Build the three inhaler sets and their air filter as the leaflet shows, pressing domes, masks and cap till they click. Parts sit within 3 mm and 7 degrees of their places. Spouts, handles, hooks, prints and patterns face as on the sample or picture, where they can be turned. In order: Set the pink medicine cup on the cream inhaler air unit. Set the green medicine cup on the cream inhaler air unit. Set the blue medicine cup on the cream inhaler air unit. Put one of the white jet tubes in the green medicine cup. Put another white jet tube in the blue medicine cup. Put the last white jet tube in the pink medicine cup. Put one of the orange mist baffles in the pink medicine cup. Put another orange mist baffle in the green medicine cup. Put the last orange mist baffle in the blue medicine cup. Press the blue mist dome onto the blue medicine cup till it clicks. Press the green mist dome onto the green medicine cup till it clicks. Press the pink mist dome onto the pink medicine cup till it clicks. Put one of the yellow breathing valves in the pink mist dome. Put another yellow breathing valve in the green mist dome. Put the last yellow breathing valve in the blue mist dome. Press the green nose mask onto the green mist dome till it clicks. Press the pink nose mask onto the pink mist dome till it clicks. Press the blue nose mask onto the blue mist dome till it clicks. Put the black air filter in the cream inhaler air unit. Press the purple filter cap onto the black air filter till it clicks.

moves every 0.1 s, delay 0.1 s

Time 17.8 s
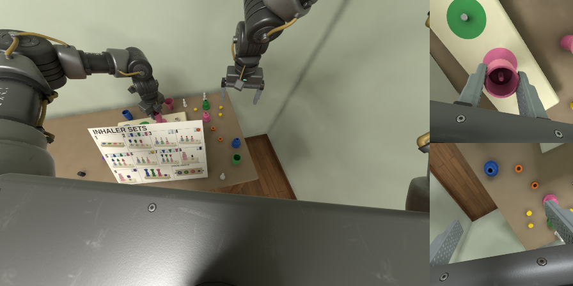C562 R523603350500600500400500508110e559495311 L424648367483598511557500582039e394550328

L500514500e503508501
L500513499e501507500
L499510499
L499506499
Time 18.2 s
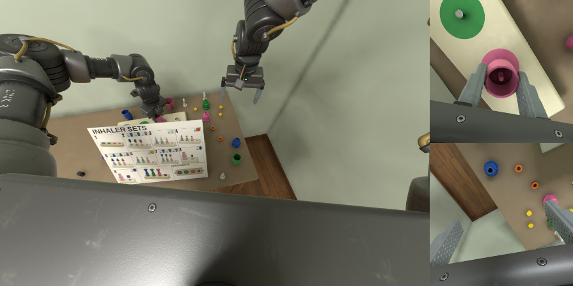C562 R523602350500600500400500508110e559494310 L424652367483598512557500582039e395552328

hold
hold
hold
L499501498500501500516
hold
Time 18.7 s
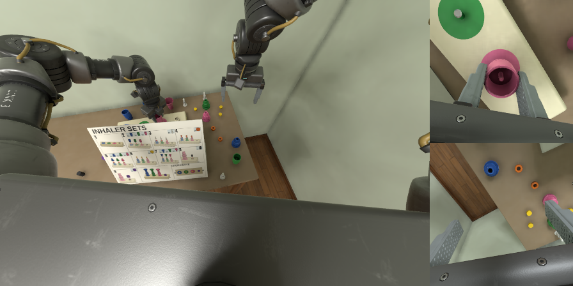C562 R523602350500600500400500508110e559494310 L424652368483598512557500582039e395553328

hold
L500499500
hold
hold
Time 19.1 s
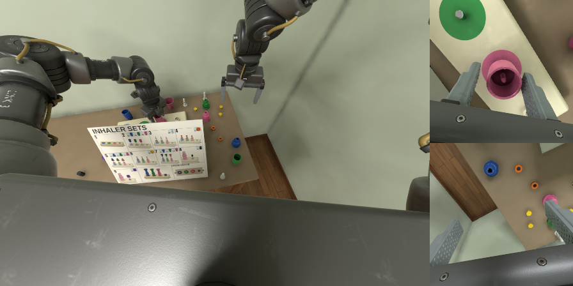C562 R523602350500600500400500508110e559494310 L424653367483598512557500582055e395553328

hold
hold
R504498488500503500460 L500487500
R510497476500505500460 L502475500
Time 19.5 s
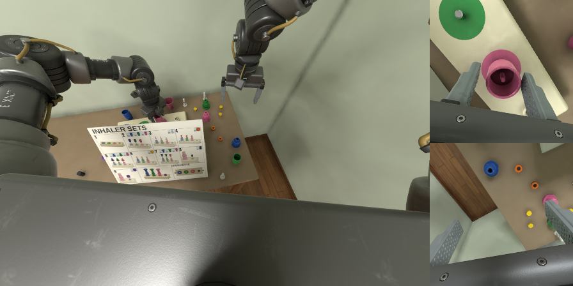C562 R523602349500600500400500509110e559494310 L424652367483598512557500582055e395553328

R516497464500508500460e527490494 L513467502
R520499458500510500460e536494496 L526468503499499499505
R527502455500511500460e544501498 L542479506e532483513
R534504455499513500461e551506498 L553491508498500499500e546487517
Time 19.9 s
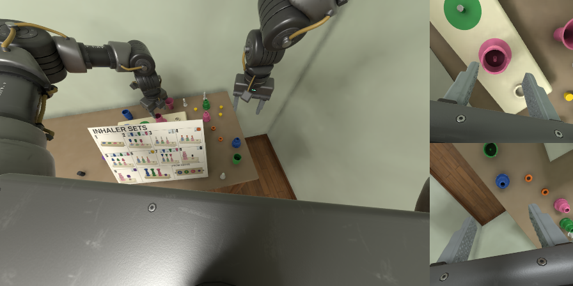C562 R530602335500600500402500520063e570491309 L431640369484598512557500582060e397546329

R541506459499514500500e555511497 L559499508498500498500e551495516
R546508466500514500500e558516496 L560502507498500498500
R550509473500514500500e562523493 L559503503499500498500
R553509480499513500500e562523487 L559504499499500497500
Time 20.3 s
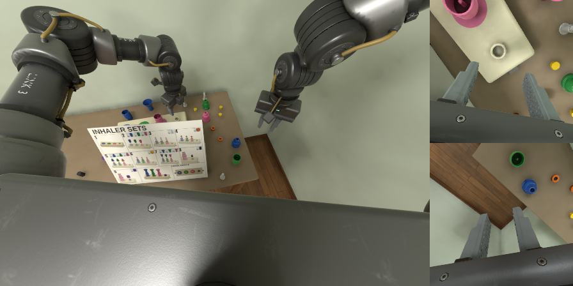C562 R547604319500600501408500539031e591495307 L454640371486599509557501582060e416544335

R551510488499512500500e557525484 L558506495498500497500e549502504
R547509493500510499500e551525483 L559506491498500497500e550501502
R538508496500508499500 L557506486499500498500e546504500
R528506498500506499500e529516487 L555508479499500497500
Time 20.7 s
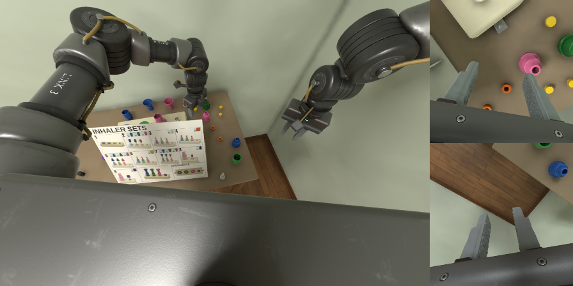C562 R568609315500600500416500554031e619507300 L481643368490599506557501582060e440546338

R515504499 L551510473498500497500
R504501499500501500500 L546510467498500497500
L543509462498501497500
L539510457
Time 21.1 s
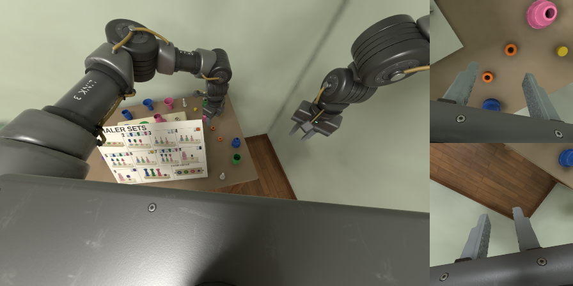C562 R573609314500600500418500557031e623510297 L499646358493600504557500582060e451550336

L536510454499500498500
L534510452498500497500e522510494
R500500500 L531511450498500497500
L528510450498500498500
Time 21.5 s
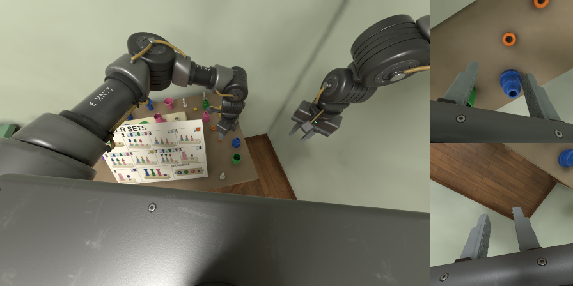C562 R572609314500600500418500557031e623510298 L514650339497600502557500582060e461555334

L524510453498500498500
L521509458499500498500
L517509466
L513507474499500499500
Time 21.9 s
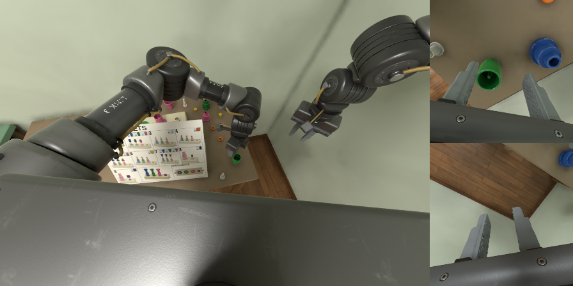C562 R573609314500600500418500557031e623510298 L524654320499600501557500582060e469560331

L507504486
hold
L499500500
L499500500
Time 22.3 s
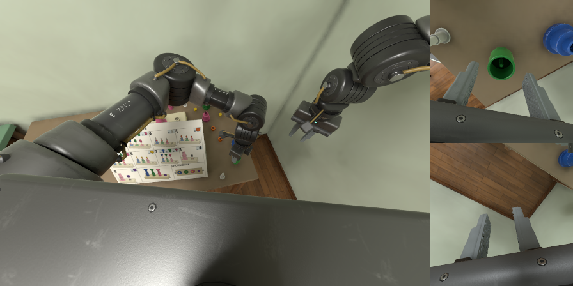C562 R572609314500600500418500557031e623510298 L527656316500600500557500582060e473563329

hold
L500506499
L499517499
L499524499
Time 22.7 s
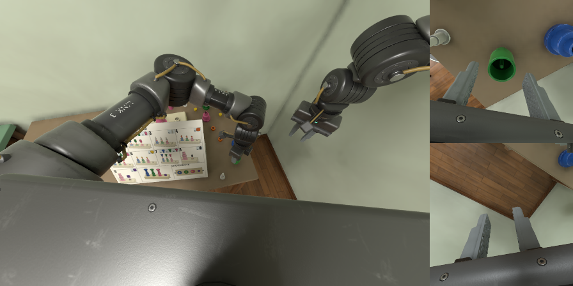C562 R573609314500600500418500557031e623510298 L527657315500600500557500582060e473564329

L500523500
L500516500
hold
hold
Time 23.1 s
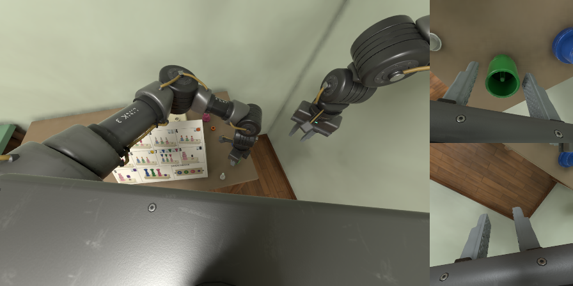C562 R573609314500600500418500557031e623510298 L527666315500600500557500582060e474570327

hold
L500500500500500500475
hold
hold
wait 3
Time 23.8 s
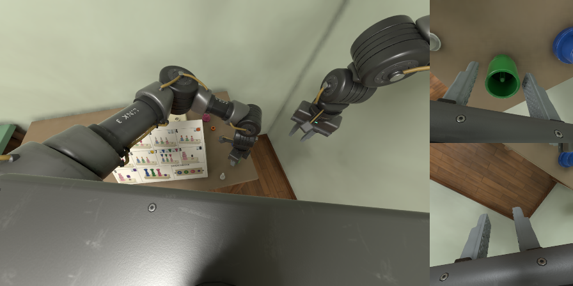C562 R573609314500600500418500557031e623510298 L527666315500600500557500582060e474570327

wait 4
L500500500500500500496
hold
hold
L497490503
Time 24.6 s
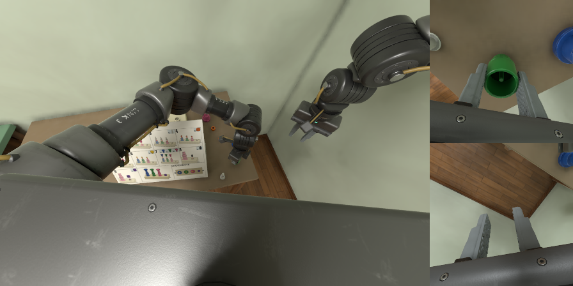C562 R573609314500600500418500557031e623510298 L527666315500600500557500582038e474570327

L493481509
L485478520e482478512
L477480529
L471481537
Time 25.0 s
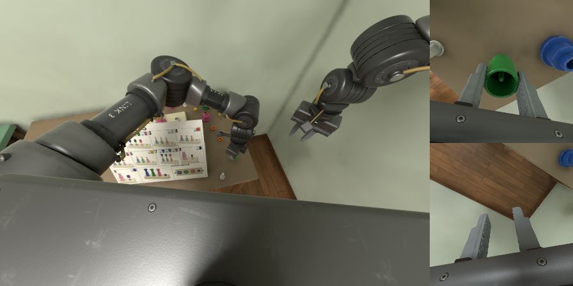C562 R572609314500600500418500557031e623510298 L521658323500600500557500582038e467563331

L468482541
L466483543
L464484543
L462485541
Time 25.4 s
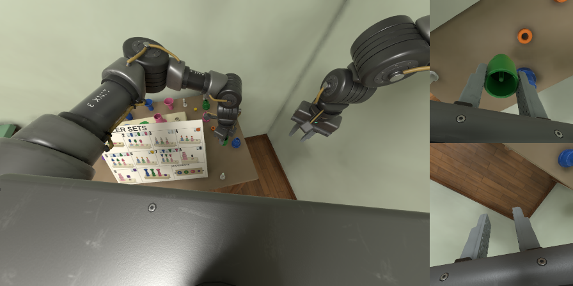C562 R573610314500600500418500557031e623510298 L509652337500600500557501582038e457557335

L461485539
L459486537
L457486535e467483503
L455486532
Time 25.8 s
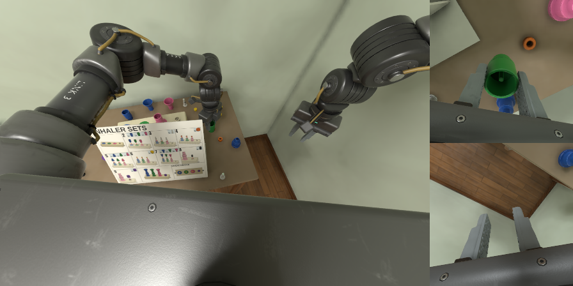C562 R573609314500600500418500557031e623510298 L493646353500600500557500582038e442551337

L453485529
L451485524
L448486520
L447487516
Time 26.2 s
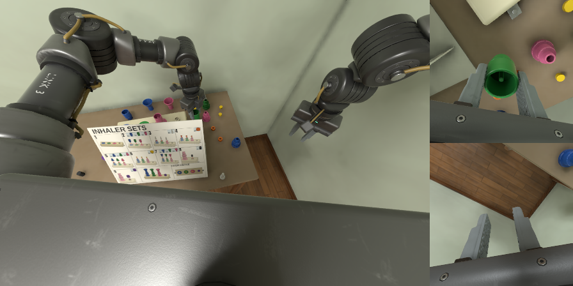C562 R573609314500600500418500557031e623510297 L473639364500600500557500582038e427545337

L446487512
L445487507e457485489
L444487503
L444488500
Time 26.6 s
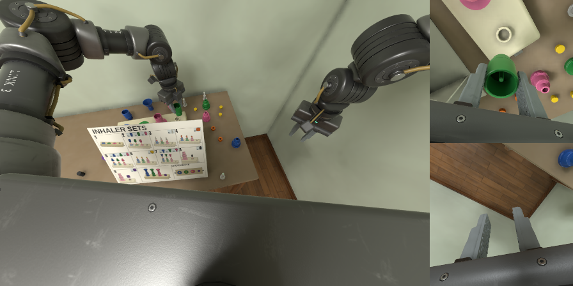C562 R573609314500600500418500557031e623510297 L451634368500600500557500582038e410541334

L443490497
L444494494
L444500492
L446509491
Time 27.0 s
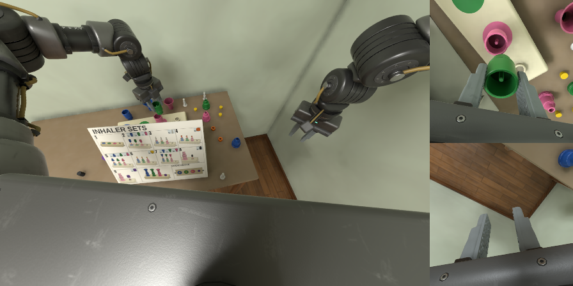C562 R573609314500600500418500557031e624510298 L428631367500600500557500582038e393537326

L450516492e469506481
L457523492e475510484
L465526493e482513488
L474525494e488513492
